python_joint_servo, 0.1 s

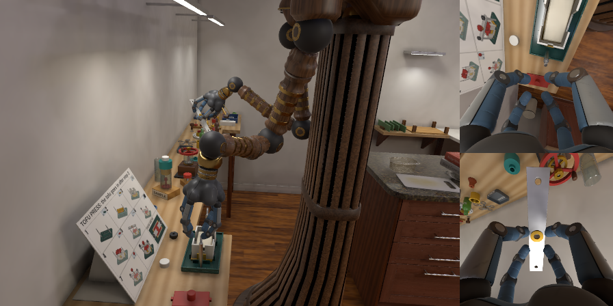R joints 8 -17 14 139 -1 -72 -34, 535 -454 1256, 69 -33 -64, 72 36 59, 44, tips 0 -32 178, 33 2 178, 2 32 177, -31 -2 177. L joints -70 26 123 123 -18 -97 -5, 415 472 1083, 14 11 -98, -54 -82 -17, 46, tips 0 36 179, 30 0 178, 0 -29 178, -29 0 178. Torso joints 713. Base. Camera 293 1374 1659, 3 -94 -33, -100 -5 4
right.servo_j([0.148, -0.297, 0.237, 2.430, -0.009, -1.265, -0.590])
right.gripper.move(0.044)
right.move_thumb(0.000, -0.032, 0.178)
right.move_index(0.033, 0.002, 0.178)
right.move_middle(0.002, 0.032, 0.177)
right.move_ring(-0.031, -0.002, 0.177)
left.servo_j([-1.222, 0.453, 2.145, 2.145, -0.323, -1.698, -0.092])
left.gripper.move(0.046)
left.move_thumb(0.000, 0.036, 0.179)
left.move_index(0.030, 0.000, 0.178)
left.move_middle(0.000, -0.029, 0.178)
left.move_ring(-0.029, 0.000, 0.178)
torso.move(0.713)
base.move(0.000, 0.000, 0.000)

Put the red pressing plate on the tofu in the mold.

right.servo_j([0.148, -0.297, 0.237, 2.435, -0.009, -1.270, -0.591])
right.gripper.move(0.029)
right.move_thumb(0.002, -0.019, 0.172)
right.move_index(0.015, -0.011, 0.169)
right.move_middle(-0.010, 0.017, 0.170)
right.move_ring(-0.017, 0.010, 0.170)
left.servo_j([-1.069, 0.323, 1.998, 2.033, -0.266, -1.764, -0.007])
left.gripper.move(0.031)
left.move_thumb(0.000, 0.026, 0.176)
left.move_index(0.020, 0.000, 0.175)
left.move_middle(0.000, -0.020, 0.174)
left.move_ring(-0.021, 0.000, 0.174)
torso.move(0.712)
